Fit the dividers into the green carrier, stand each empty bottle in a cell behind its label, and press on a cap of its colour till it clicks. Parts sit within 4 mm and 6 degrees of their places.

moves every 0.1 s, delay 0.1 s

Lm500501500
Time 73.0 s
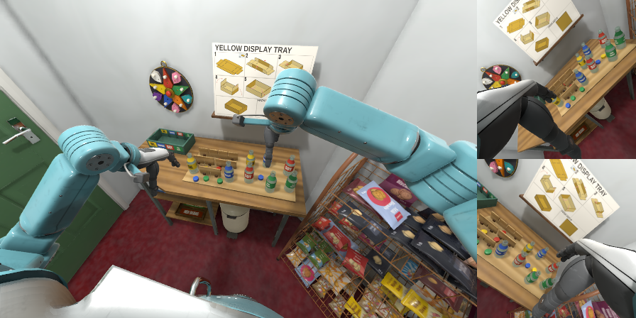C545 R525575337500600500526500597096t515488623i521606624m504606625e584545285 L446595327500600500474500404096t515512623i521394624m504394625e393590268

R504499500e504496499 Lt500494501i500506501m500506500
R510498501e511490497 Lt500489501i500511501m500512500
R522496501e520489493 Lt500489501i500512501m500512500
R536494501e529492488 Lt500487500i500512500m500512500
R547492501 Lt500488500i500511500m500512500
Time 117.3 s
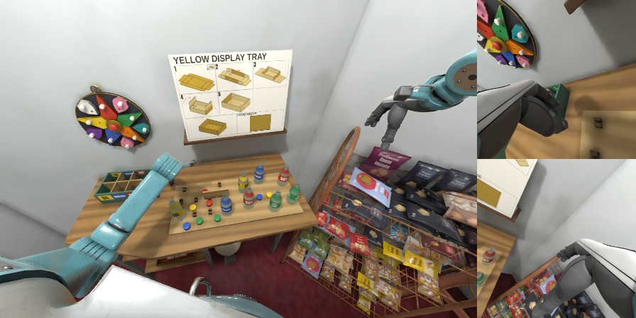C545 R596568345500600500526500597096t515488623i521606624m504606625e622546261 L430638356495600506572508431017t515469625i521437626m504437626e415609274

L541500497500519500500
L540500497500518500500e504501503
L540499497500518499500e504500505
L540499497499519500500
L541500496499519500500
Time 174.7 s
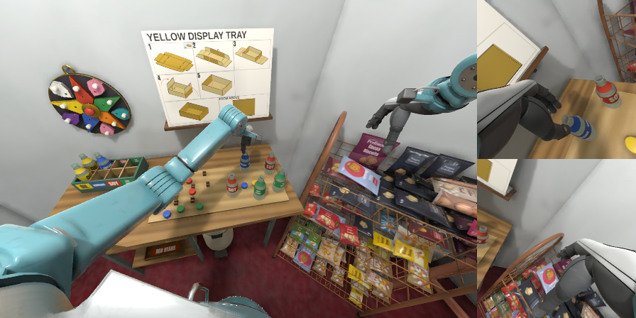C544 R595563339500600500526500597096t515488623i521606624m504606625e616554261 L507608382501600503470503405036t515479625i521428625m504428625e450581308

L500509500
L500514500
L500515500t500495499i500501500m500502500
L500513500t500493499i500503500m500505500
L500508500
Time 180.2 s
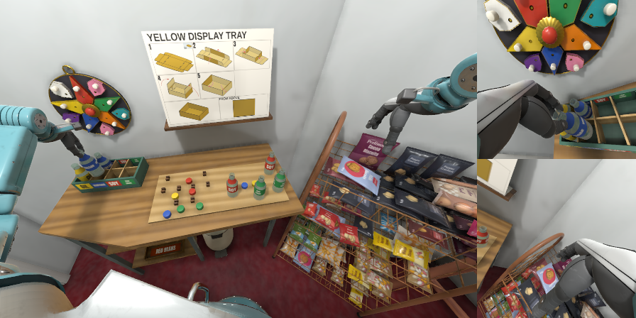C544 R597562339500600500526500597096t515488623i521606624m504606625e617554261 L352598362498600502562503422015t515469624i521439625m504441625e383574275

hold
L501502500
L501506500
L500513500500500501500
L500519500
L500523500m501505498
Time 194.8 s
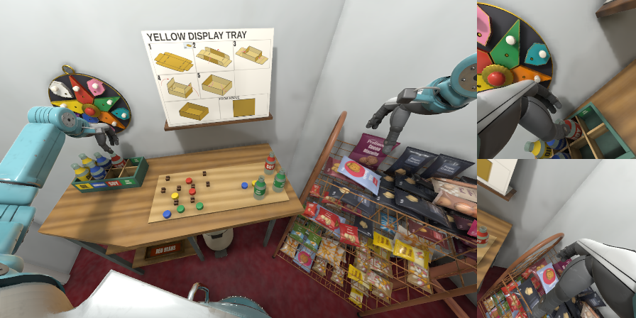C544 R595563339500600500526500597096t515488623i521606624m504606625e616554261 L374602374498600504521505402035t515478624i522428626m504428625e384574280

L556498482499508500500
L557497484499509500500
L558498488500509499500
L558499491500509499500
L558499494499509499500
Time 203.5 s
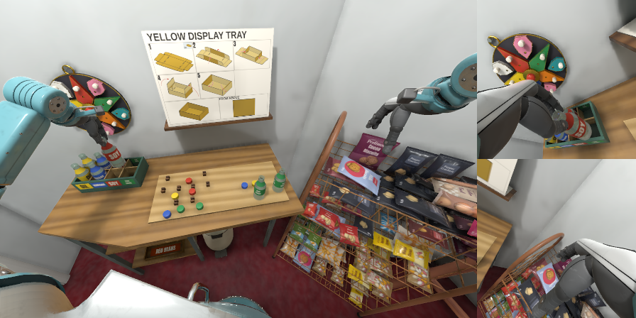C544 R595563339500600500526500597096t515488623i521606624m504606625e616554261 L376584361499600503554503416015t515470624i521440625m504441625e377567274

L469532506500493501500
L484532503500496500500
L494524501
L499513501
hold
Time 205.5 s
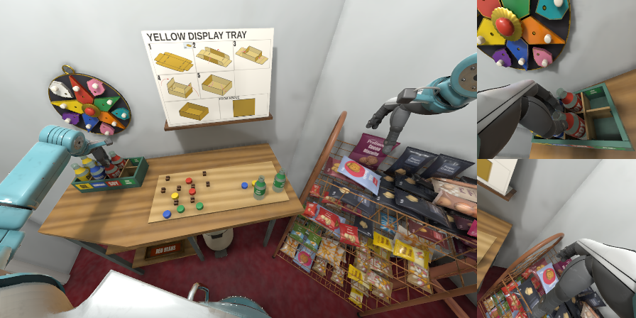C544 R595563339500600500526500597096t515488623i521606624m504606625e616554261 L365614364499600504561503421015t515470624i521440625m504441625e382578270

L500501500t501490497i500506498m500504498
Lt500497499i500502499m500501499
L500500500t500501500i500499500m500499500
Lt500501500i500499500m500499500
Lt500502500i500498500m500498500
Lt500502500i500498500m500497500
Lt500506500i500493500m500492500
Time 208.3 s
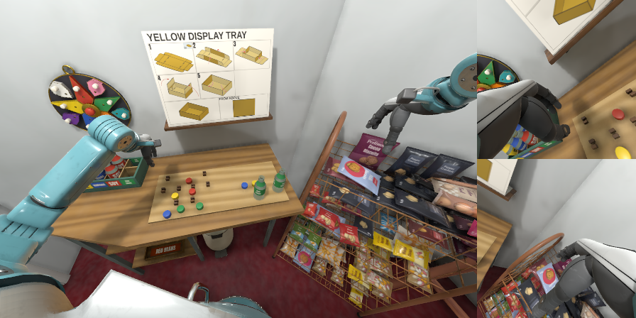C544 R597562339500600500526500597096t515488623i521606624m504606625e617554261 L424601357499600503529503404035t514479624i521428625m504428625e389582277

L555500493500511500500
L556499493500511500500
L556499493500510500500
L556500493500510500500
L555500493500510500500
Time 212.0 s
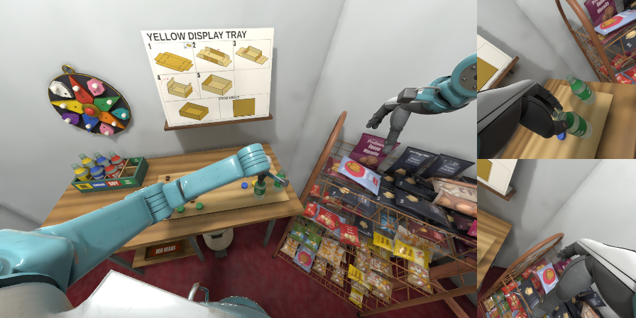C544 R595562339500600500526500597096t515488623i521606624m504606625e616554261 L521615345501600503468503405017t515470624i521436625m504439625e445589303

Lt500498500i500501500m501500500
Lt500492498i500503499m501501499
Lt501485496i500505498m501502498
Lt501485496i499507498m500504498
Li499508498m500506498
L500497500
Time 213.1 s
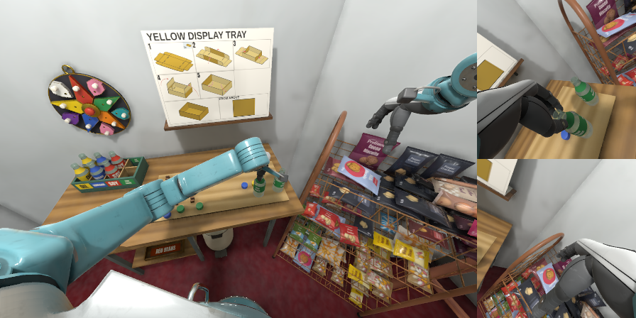C544 R595562339500600500526500597096t515488623i521606624m504606625e616554261 L518607345501600503469504405015t515468624i522438625m504440625e442586305

L452478512500496500500
L449481513500495500500e461490502
L448483513499495501500
L448485513499496501500
L448488513500496500500
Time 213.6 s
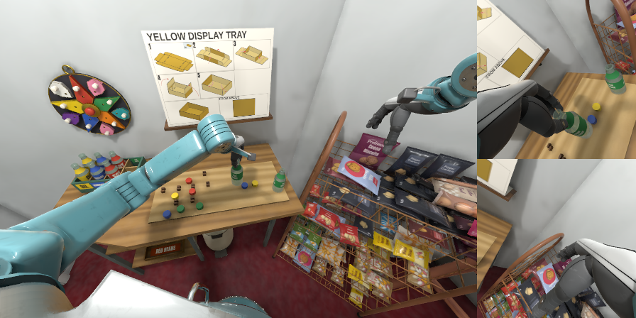C544 R595562339500600500526500597096t515488623i521606624m504606625e616554261 L495598351501600503475504403015t515469624i522438625m504440625e426583305

L447490513500495500500
L446492513500495500500
L446493513500495500500
L446494514500495501500
L446496514500495501500
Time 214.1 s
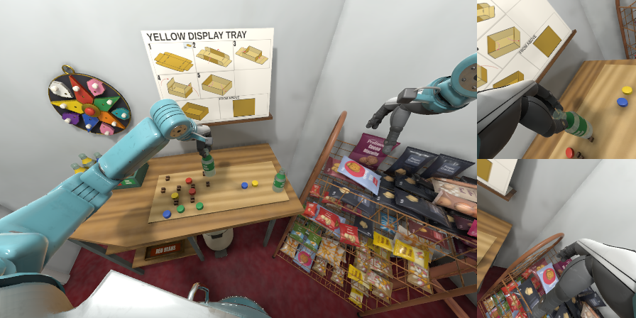C544 R595563339500600500526500597096t515488623i521606624m504606625e616554261 L468593358501600503483503401015t515469624i522438625m504440625e406578300

L446497513500495500500
L446497513500495500500e467482481
L446498513500495501500e470481481
L446498514500495500500t502486496e475484481
L446499513500496500500e478485482
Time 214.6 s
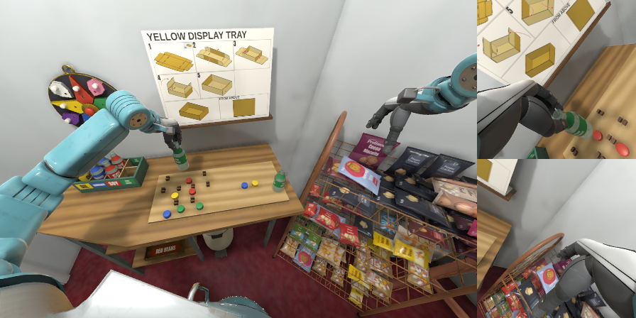C544 R595562339500600500526500597096t515488623i521606624m504606625e616554261 L439591365500600503492503400015t515469624i522438625m504440625e389570290

L446500513500496500500e481484484
L446500513500495501500
L446499514501495501500
L446500513501495500500
L446500513500495500500
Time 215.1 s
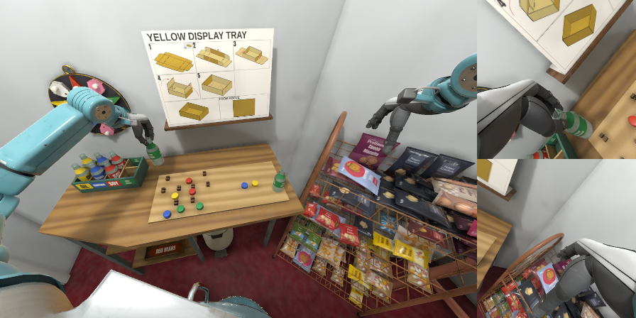C544 R597562339500600500526500597096t515488623i521606624m504606625e617554261 L413590372500600503500503400015t516468624i522438625m504440625e382562283

L446500513500495500500
L446500514500495501500
L452504512500496501500
L464512509500497500500
L477517505500498500500
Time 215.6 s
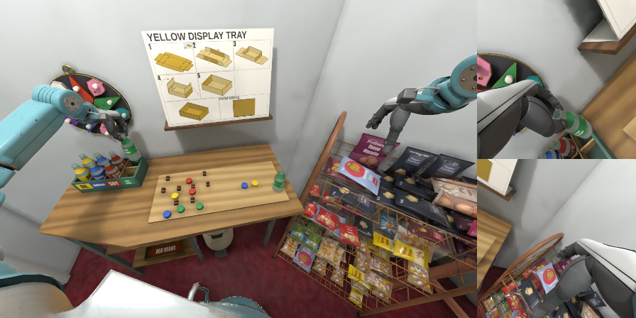C544 R597562339500600500526500597096t515488623i521606624m504606625e617554261 L383592379500600503509503400015t516468624i522438625m504440625e381559283

L489515503
L497510501
L501505500
hold
hold
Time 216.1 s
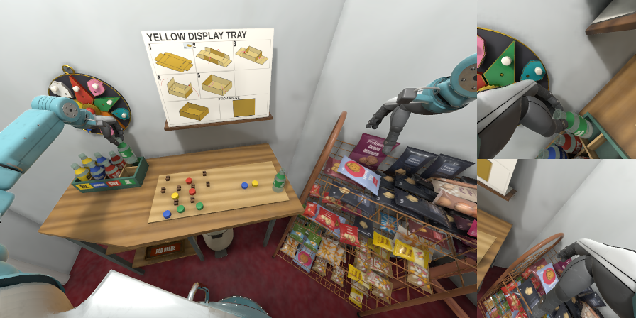C544 R597562339500600500526500597096t515488623i521606624m504606625e617554261 L379597380500600503510503401015t516468624i522438625m504440625e382561284

hold
hold
L500502500
L500506499
L500513499
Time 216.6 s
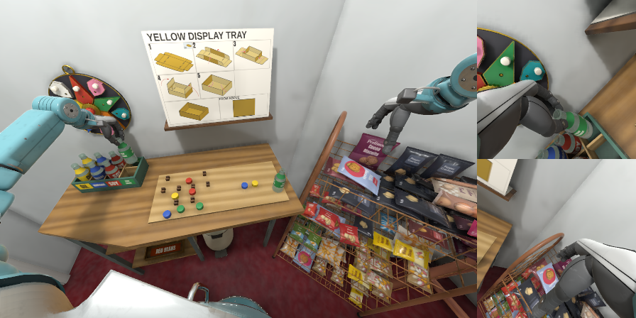C544 R597562339500600500526500597096t515488623i521606624m504606625e617554261 L379598380500600503510503401015t516468624i522438625m504440625e382561283

L500518500
L500523500
L500525500
L500523500
L499519499
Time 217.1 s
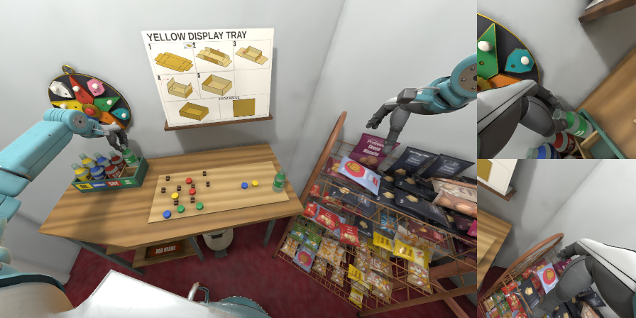C544 R597562339500600500526500597096t515488623i521606624m504606625e617554261 L379608380500600503510503401015t516468624i522438625m504440625e383565283

L500513500
L500509500
L500504500
Lt502490497i499506498m500504498
Lt501497499i500502499m500501499
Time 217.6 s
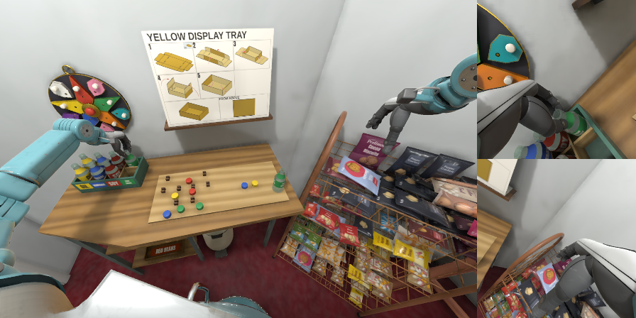C544 R597562339500600500526500597096t515488623i521606624m504606625e617554261 L379614380500600503510503401015t516468624i522438625m504440625e384567283

L500500500t500501500i500499500m500499500
Li500499500m500498500
Lt500502500i500498500m500498500
Lt500502500i500498500m500497500
Lt500506500i500494500m500493500
Lt499507500i500492500m500491500
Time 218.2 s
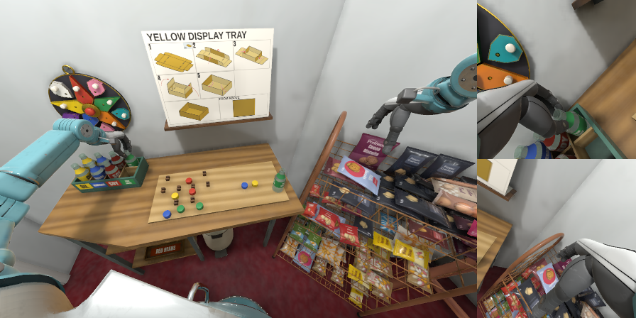C544 R597562339500600500526500597096t515488623i521606624m504606625e617554261 L379614380500600503510503401020t516471624i522435625m504437625e384567283

Li500494500
Li500498500
hold
hold
L500495500
L500488500
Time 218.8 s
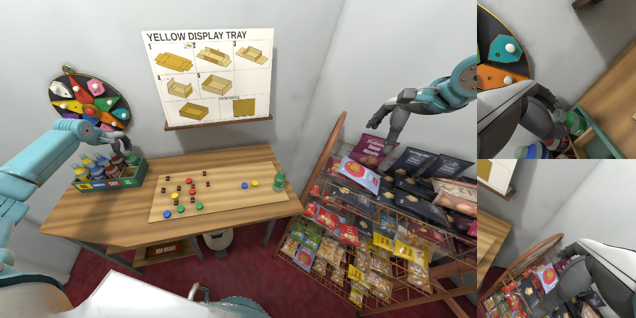C544 R597562339500600500526500597096t515488623i521606624m504606625e617554261 L379614380500600503510503401034t515478624i522428625m504428625e384567283

L502478499
L507472498500501500500
L520475494500503500500
L534483490500504500500
L545492486500506500500
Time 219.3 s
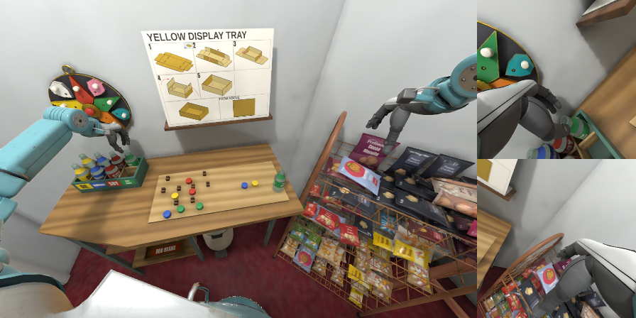C544 R597562339500600500526500597096t515488623i521606624m504606625e617554261 L382604379499600503508503400034t515478624i522428625m504428625e381563282

L551497485500507500500
L554500484500507499500
L554500484500507499500
L554500484499507499500
L554500484499507500500
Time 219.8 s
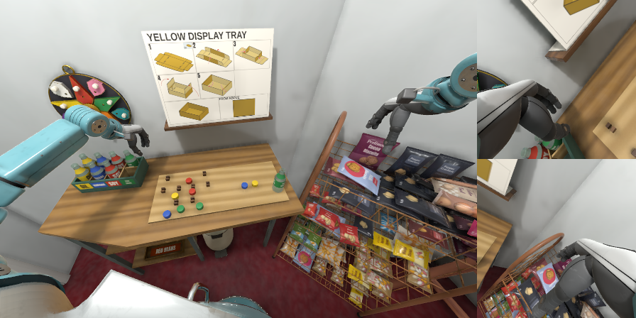C544 R597562339500600500526500597096t515488623i521606624m504606625e617554261 L408601371500600504497504400034t515478624i522428625m504428625e380564278

L554499485500507500500
L554500486500507500500
L554500487500507499500
L555500487500507499500
L555500488499507500500
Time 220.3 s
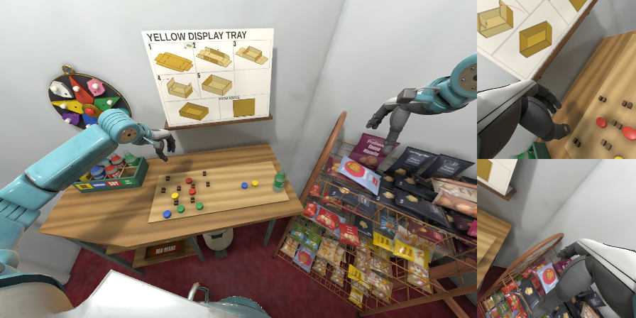C544 R597562339500600500526500597096t515488623i521606624m504606625e617554261 L437601364500600504484504401034t515478624i522428625m504428625e387572284

L555499489499507500500
L556499491500507500500
L556500492500507499500
L556500492500507499500
L555500493500507500500
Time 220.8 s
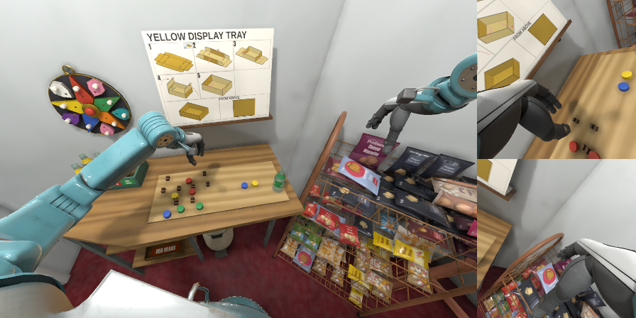C544 R597562339500600500526500597096t515488623i521606624m504606625e617554261 L469601358501600503471503404034t515478624i522428625m504428625e407582296

L555500495500507500500
L556500496500507500500
L556499497500507500500
L556499497500507500500
L556500498500506499500e542496513
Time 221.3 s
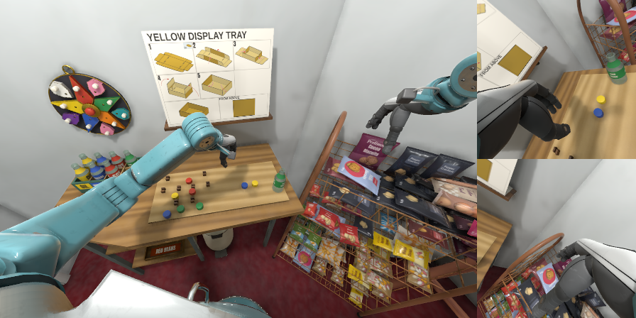C544 R597562339500600500526500597096t515488623i521606624m504606625e617554261 L495601355501600503460503408034t515478624i522428625m504428625e425584304

L556500498500506499500
L556499499500507499500
L556499499501507500500
L556500499501507500500
L554502499500507499500
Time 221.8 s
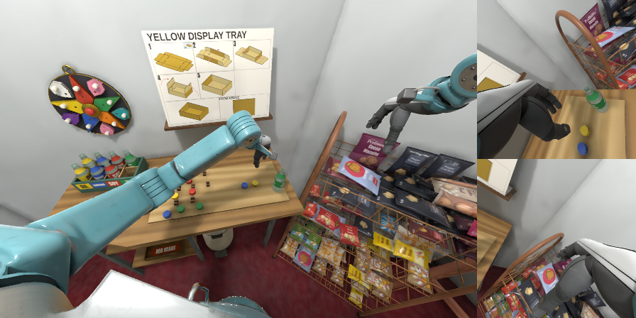C544 R595563339500600500526500597096t515488623i521606624m504606625e616554261 L523601354501600502450503413034t515478624i522428625m504428625e447582308

L544509499500506499500
L531515499
L516516499501502499500
L506513500
L501508500
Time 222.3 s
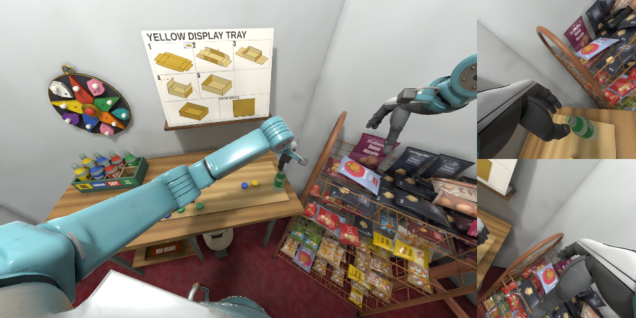C544 R595563339500600500526500597096t515488623i521606624m504606625e616554261 L543606354502600503443503418035t515478624i522428625m504428625e462579307

hold
hold
hold
hold
L499505500
L499510500
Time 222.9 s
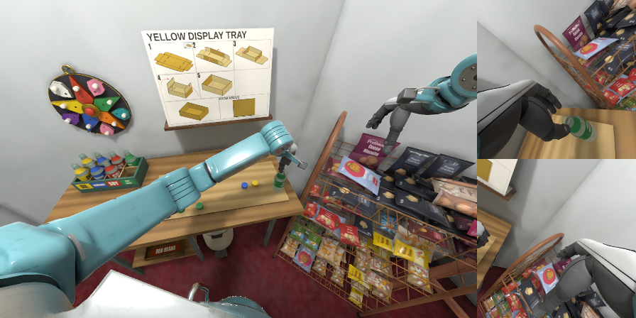C544 R595563339500600500526500597096t515488623i521606624m504606625e616554261 L543608354502600503443504418035t515478624i522428625m504428625e462580306

L499514500499500501500
L500515500t500496500i500501500m500502500
L501512500500500500500t500494500i500504500m500505500
L500509500
Lt500495500i500504500m500505500
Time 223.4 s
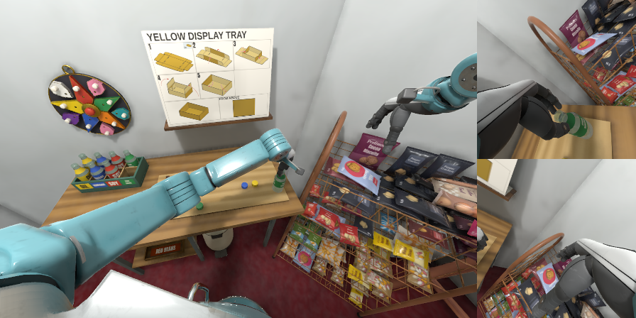C544 R595563339500600500526500597096t515488623i521606624m504606625e616554261 L543615354502600503443503418026t515473624i522431625m504432625e462582305

Lt500496500i500504500m500505500
L500500500t500496500m500505500
Lt500496500i500504500m500505500
Lt500496500i500504500m500505500
Lt500501500i500501500m500501500
Lt500495498i499502499m500501499
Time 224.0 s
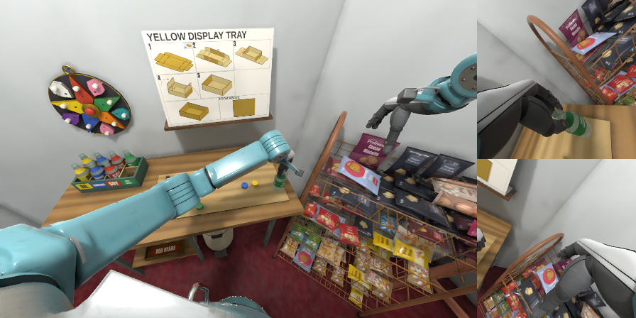C544 R595563339500600500526500597096t515488623i521606624m504606625e616554261 L543615354502600503443503418017t515469625i522436625m504439626e462582305

Lt501489496i499505498m500502498
Lt501484495i499507498m500504498
Lt501486496i500508498
hold
Lt501488496m501505498
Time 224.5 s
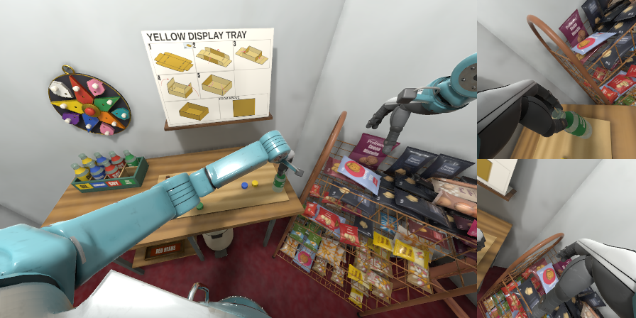C544 R595563339500600500526500597096t515488623i521606624m504606625e616554261 L543615354502600503443503418015t515467624i521436625m504438625e462583305

Lt501491497i499507498m501504498
L500497500t500493498i499505498m501503499
L500492500m500503499
L495483501500499500500
L486475501500497500500t501491498i500505499
